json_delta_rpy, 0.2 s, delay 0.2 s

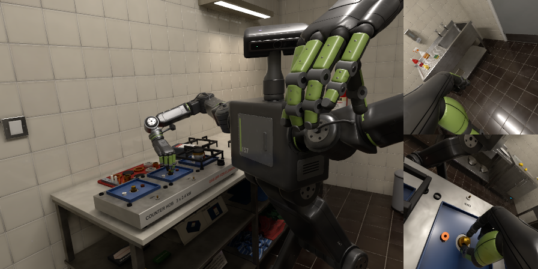R 223 -446 955, 0 2 -100, -17 99 2, 9, tips 16 30 124, 16 63 126, 7 45 72, -10 41 63, -22 40 57. L 324 427 1302, 0 0 -100, -100 0 0, 96, tips 15 12 123, 21 -106 124, 4 -106 125, -13 -107 122, -28 -104 102. Base. Camera 598 635 1350, -44 -87 -21, -88 46 -6

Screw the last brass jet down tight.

{"right": {"grip": 0.00, "thumb": {"thumb_x": -1.2, "thumb_y": 4.2, "thumb_z": 0.2}, "index": {"index_x": 1.8, "index_y": -4.3, "index_z": -0.4}}}
